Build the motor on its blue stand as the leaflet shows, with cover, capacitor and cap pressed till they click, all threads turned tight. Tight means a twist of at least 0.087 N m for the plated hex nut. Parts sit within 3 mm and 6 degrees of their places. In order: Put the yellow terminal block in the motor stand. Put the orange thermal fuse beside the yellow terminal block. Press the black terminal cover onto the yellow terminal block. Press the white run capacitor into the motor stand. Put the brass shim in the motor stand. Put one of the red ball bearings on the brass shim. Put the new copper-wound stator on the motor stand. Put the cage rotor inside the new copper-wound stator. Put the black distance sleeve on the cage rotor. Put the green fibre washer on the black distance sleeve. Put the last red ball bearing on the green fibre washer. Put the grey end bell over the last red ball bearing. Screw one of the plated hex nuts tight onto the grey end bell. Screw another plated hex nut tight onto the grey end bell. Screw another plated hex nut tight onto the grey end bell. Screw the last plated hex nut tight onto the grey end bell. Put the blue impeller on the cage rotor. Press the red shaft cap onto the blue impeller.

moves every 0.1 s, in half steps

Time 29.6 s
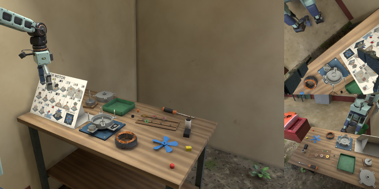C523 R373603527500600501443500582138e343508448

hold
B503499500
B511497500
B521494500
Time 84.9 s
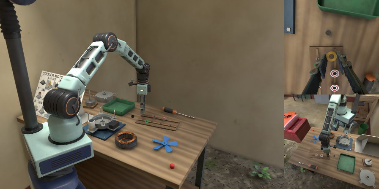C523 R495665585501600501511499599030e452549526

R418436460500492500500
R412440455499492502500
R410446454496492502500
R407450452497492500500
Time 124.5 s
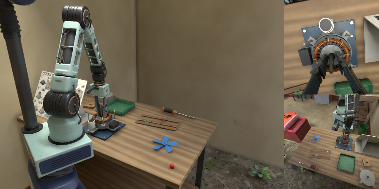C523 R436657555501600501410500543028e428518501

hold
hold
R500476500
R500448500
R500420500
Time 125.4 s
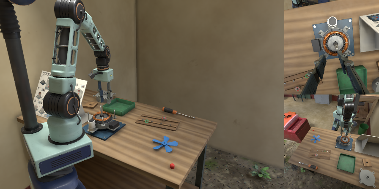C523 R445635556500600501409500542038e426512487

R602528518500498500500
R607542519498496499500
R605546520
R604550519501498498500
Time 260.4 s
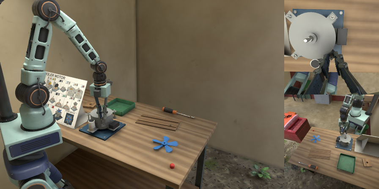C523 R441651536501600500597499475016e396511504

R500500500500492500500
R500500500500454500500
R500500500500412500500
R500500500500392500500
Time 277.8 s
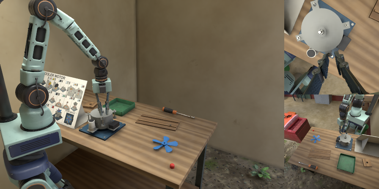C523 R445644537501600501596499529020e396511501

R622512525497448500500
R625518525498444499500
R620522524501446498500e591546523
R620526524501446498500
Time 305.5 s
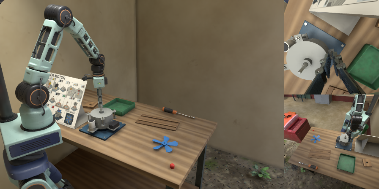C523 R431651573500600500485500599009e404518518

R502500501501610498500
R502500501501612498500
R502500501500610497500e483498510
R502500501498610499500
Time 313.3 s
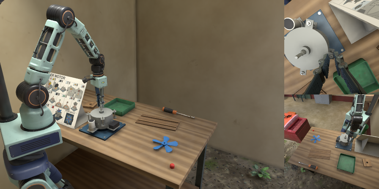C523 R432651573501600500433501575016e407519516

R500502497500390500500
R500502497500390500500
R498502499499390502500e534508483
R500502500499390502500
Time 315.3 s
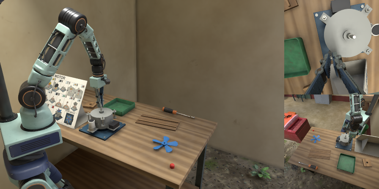C523 R432651572500600500453500412009e422523507

R499500502500594500500
R499500502500610500500
R500500503500610500500
R500500503498610499500
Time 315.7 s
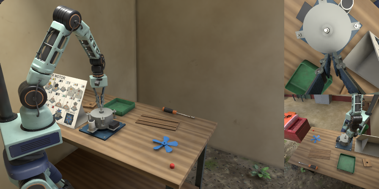C523 R431651572500600500403500475009e415521511

R500500503498610499500
R502500501501610498500
R502500501501610498500
R502500501500612500500
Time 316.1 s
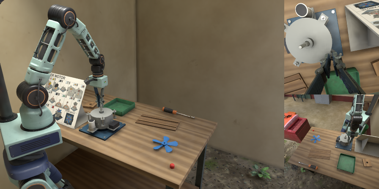C523 R431651572500600500411500546009e409519515

R502500501500610500500e482498512
R502500501500610500500
R502500501500610500500
R502500501500610497500
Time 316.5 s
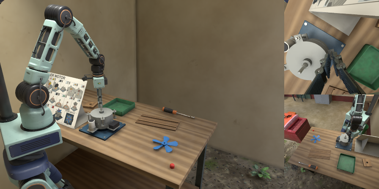C523 R431651573500600500474500597009e404518517

R502500501500610497500
R502500501501602498500
R503500500500594500500
R503500500500578500500
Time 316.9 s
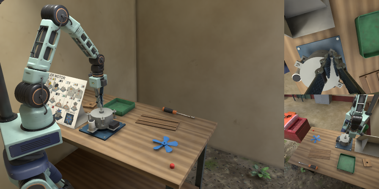C523 R431651573500600500556500583009e399518520

R503500500500562500500
R503500500498550499500
R503500500498540499500
R503500500500530500500
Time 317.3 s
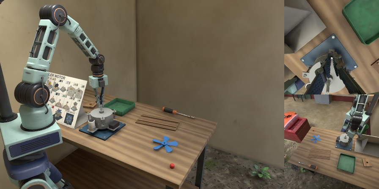C523 R431651573500600500582500558009e397518522

R503500500500522500500
hold
hold
R503500500500512500500
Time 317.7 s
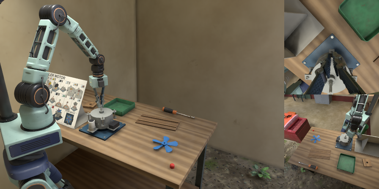C523 R431651573500600500586500551009e396518522

R503500500500522500500
R503500500498516499500
hold
hold
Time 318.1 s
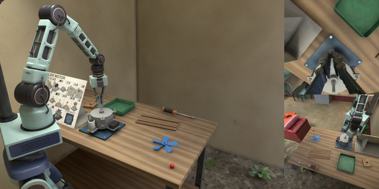C523 R431651573500600500590500543009e396518523

R503500500500500500511
hold
hold
R498500499500500500500
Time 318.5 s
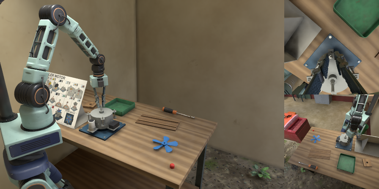C523 R432651573500600500591500542020e396518523

hold
hold
R498478499
R495454494500496500500
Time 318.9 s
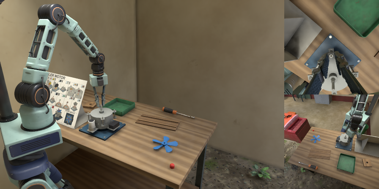C523 R432649573500600500591500542020e395518521

R477448464500478500500
R456462427500458500500
R445486407500448500500
R445510407500446500500
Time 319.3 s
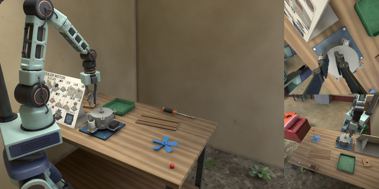C523 R423641559501600501576499565020e388510506

R460528435500460500500
R478534465499480502500
R492524487497492500500
hold
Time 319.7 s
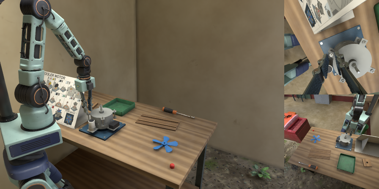C523 R418647550501600501562499579020e387509502

hold
hold
R500508500499498502500
R500516500499494502500
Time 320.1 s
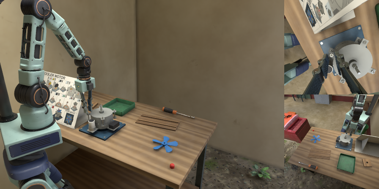C523 R417648550500600500561500580020e387510503

R500518500
R500514500
R500508500
R500504500
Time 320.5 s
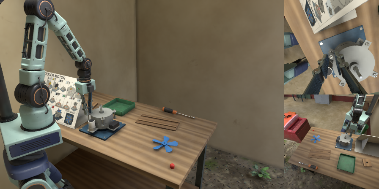C523 R417651550500600500560500580020e389510506

hold
R500500500500500500480
hold
hold
hold
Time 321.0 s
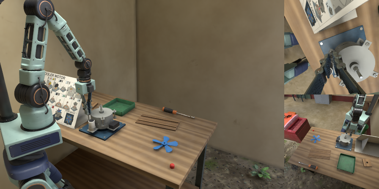C523 R417651550500600500560500580010e389510506

hold
R500500500
hold
hold
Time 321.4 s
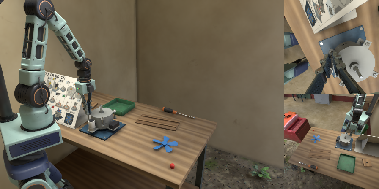C523 R417651550500600500560500580009e389510506

R500500500500516500500
R500500500500532500500
R500500500500536500500
R500500500500534500500
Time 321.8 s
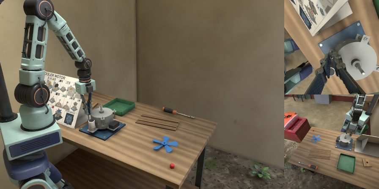C523 R417651550500600500573500568009e389510506

R500500500500530500500
R500500500500524500500
R500500500500514500500
R500500500500508500500
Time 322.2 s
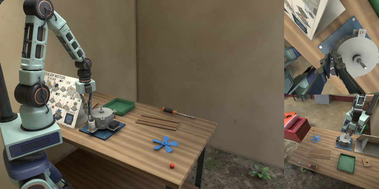C523 R417651550500600500583500556009e388510506

hold
R500500500500504500500
R500500500500506500500
hold
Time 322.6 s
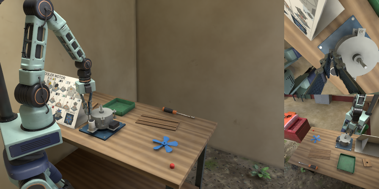C523 R417651550500600500585500553009e388510506

hold
R500500500500502500511
hold
hold
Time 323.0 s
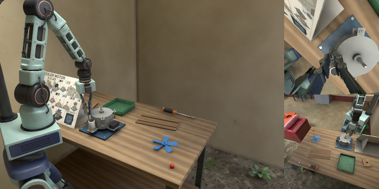C523 R417651550500600500585500553018e388510506

hold
hold
R500500500
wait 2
R500474500
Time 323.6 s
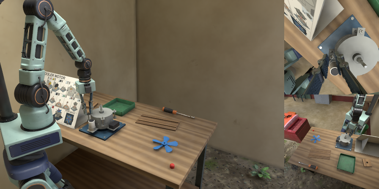C523 R417651550500600500585500552020e388510506

R506448499
R527432490500498500500
R553432481500496500524
R584456471500496500500
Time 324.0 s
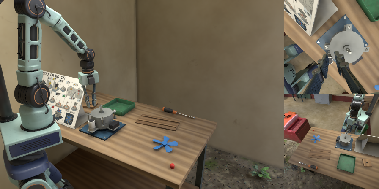C523 R425636547500600501584499554024e384508496

R607488463500494500500
R618512458499492502500
R618520458498492499500
R615524459500494497500
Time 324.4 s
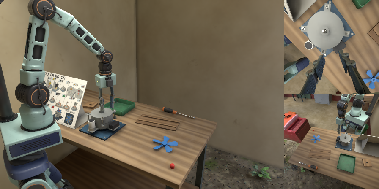C523 R448638539499600500582500558044e393510501

R614526461500494497500
R615530459500494497500
R615532459501492498500
R611534461501492498500
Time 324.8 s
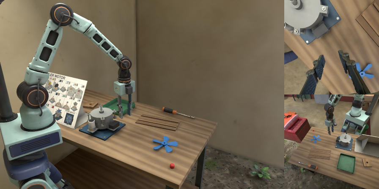C523 R476645528499600501578500563044e410517508

R610536463500494497500
R610538463500494497500
R611540461500494497500
R610542463500494497500
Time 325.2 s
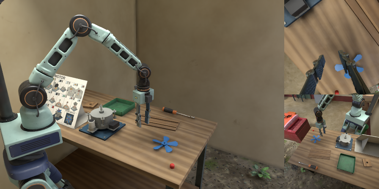C523 R500653520500600500575500566044e429529509

R609546464500494497500
R606550465501494498500
R596552468501494498500
R572548475500494497500
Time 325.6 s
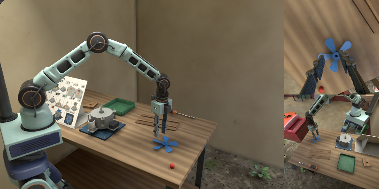C523 R522664511499600500572501570044e447546507

R546540486
R522522496
hold
R500500503
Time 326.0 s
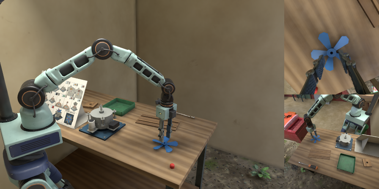C523 R526668510500600500571500570044e451553506

hold
hold
hold
R497510500
R496520502501500498500
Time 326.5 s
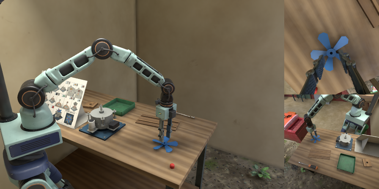C523 R526669510501600500571500570044e451553506

R499526502
R500524500
R500518500
R500512500
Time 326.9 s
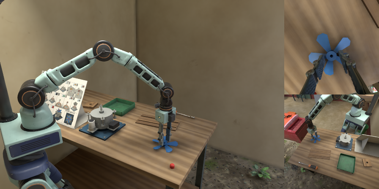C523 R526673511501600500571499570044e453555506

R500506500
R500504500
R500502500500500500490
R500502500500500500490
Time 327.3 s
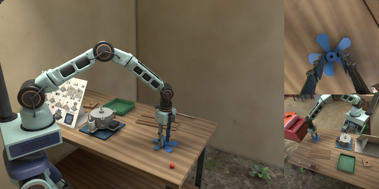C523 R526675511501600500571499570044e453555506

R500502500500500500490
R500502500500500500488
hold
hold
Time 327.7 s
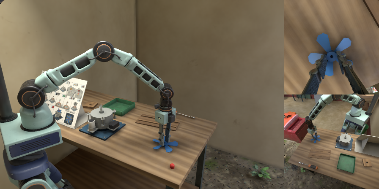C523 R526675511501600500571499570031e453555506

hold
hold
R496480502
R488456506500498500500
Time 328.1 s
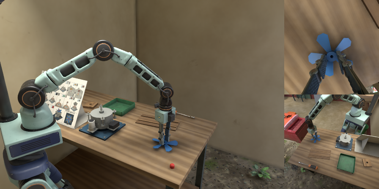C523 R525672511501600500571499571031e452554506

R462434519500490500500
R431430532499484502500
R414430542499482502500
R407436545499480502500e428422501
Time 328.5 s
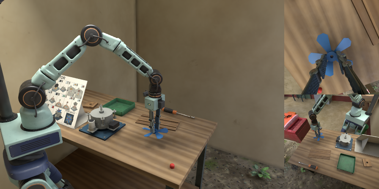C523 R510657518502600500562499578031e440538508

R404440545500480503500e426428497
R403444547500480503500e425436498
R400446547500478503500
R400448547499478502500
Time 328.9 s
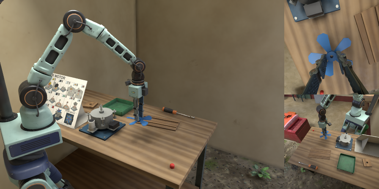C523 R491646527502600501551498586031e423523507

R399452549499478502500
R398454550500478503500
R395456551500478503500
R394458550499478502500
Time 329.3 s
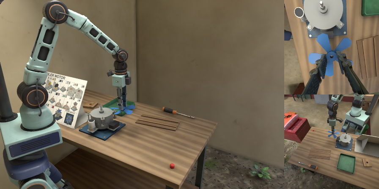C523 R466635539502600501534499594031e406514504

R396464549499478502500
R398468550500476503500
R395478551500476503500
R403492547499480502500
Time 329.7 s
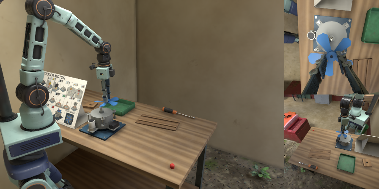C523 R443629550502600501517499599031e393509499

R430514534499486502500
R463528518502492501500
R488524506
R499508502502498501500
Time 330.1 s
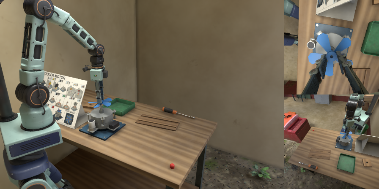C523 R436633554501600501511499599031e391509500

R500500500
hold
R500500500
R500504500
R500510500500498500500
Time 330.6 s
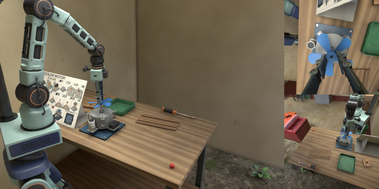C523 R436633554501600501511499599031e391509500

R500512500
R500512500
R500510500
R500510500
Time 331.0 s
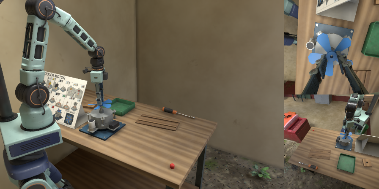C523 R436636554501600501510499600031e392510502

R500512500
R500498500
hold
hold
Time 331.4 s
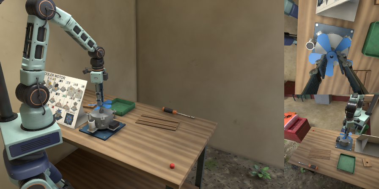C523 R436636554501600501510499600031e392510502

R500496500
hold
hold
R500500500
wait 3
R498500499500500500510
